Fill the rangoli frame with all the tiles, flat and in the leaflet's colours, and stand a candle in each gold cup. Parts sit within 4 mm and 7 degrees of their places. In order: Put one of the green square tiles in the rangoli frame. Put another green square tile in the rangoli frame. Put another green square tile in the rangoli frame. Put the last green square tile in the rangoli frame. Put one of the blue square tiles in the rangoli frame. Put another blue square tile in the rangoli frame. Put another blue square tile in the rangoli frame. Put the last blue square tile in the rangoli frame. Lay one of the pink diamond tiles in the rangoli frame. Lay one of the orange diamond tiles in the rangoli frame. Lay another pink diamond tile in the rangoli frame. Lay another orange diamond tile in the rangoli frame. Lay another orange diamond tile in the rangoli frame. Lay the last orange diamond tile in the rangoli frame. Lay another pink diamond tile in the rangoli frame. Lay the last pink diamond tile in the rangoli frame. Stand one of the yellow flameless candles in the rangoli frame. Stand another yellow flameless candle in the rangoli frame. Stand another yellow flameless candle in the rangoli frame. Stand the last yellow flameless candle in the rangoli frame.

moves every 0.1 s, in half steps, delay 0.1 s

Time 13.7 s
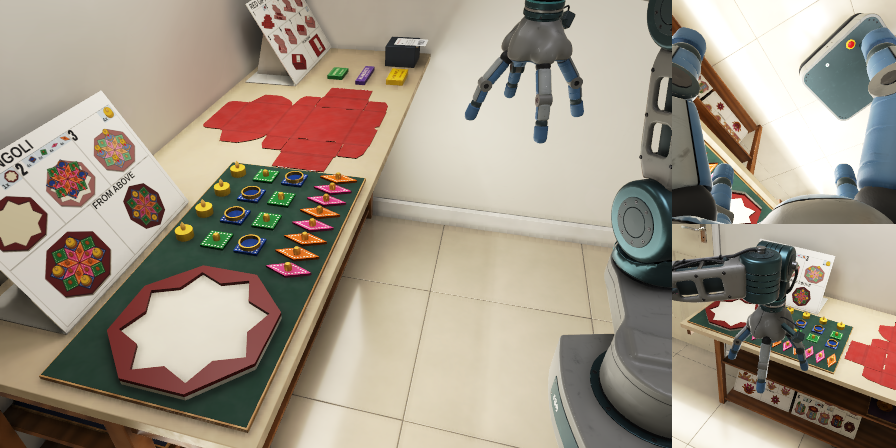C536 R579598464500600500499500400161t500407658i593500658m500593658r407500658e606542408

hold
B500500497
B501500488
B501500476
B502500463
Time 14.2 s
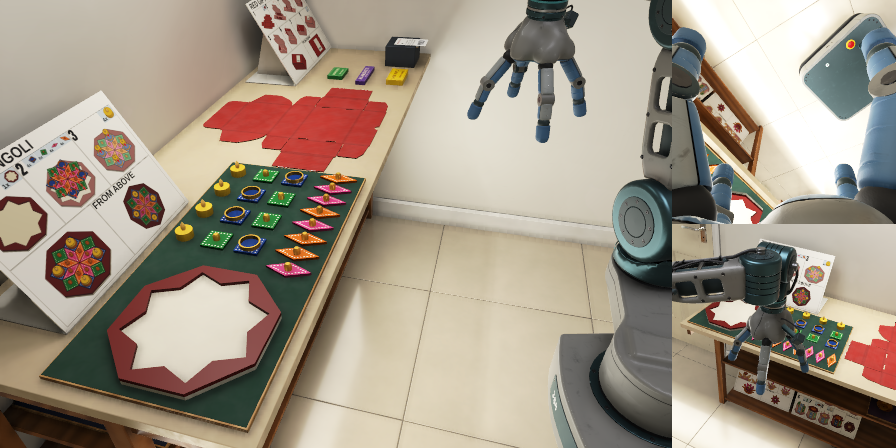C536 R582598465500600500496500400161t500407658i593500658m500593658r407500658e607542408

R503500500 B502500453
B503500444
R503500500 B503500437
B504500431
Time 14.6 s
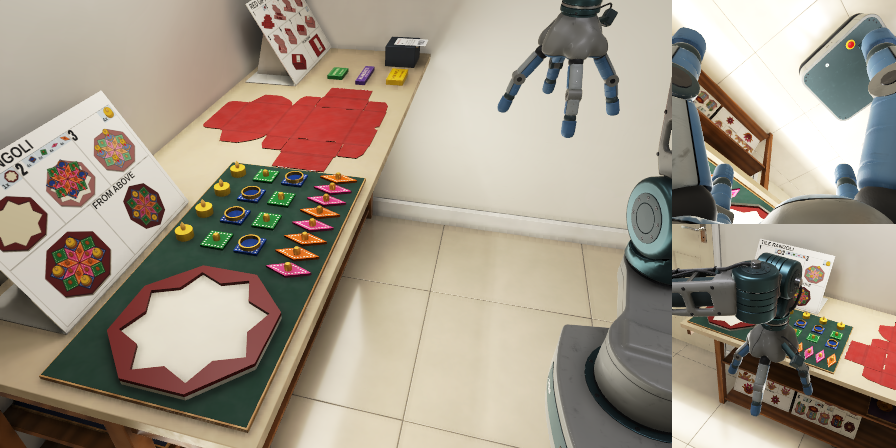C536 R598598468500600500482500402161t500407658i593500658m500593658r407500658e613542408

B504500426
B504500423
B504500422
B504500423
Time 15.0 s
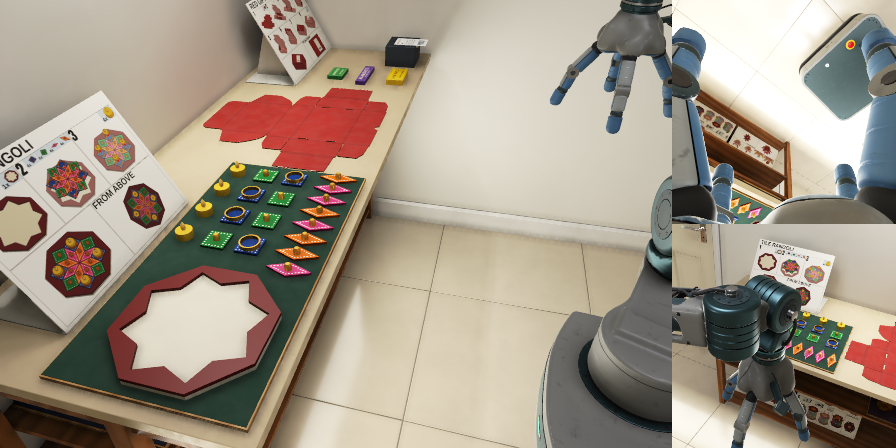C536 R626598468500600500458500409161t500407658i593500658m500593658r407500658e627542406

B504500426
B504500431
B503500438
B503500446
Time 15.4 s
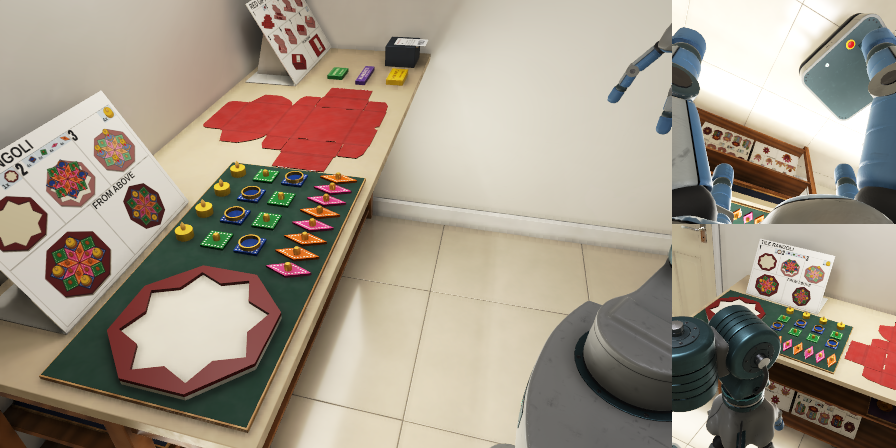C536 R646598463500600500441500419161t500407658i593500658m500593658r407500658e634542402

B503500455
B502500466
B501500478
R499500501 B501500490
